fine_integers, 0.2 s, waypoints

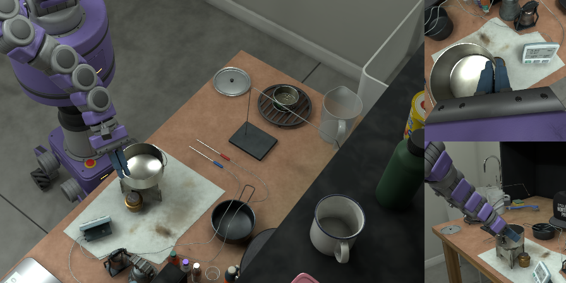R 575 -155 999, 68 -13 -72, -19 -98 0, 7. Base. Camera 1353 -549 2306, -43 40 -81, 66 75 2
57464,-15535,99884,28350,-2701,11415,746,0,0,0

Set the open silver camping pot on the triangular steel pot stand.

57415,-15487,99329,28372,-2734,11439,6,-2,-10,1
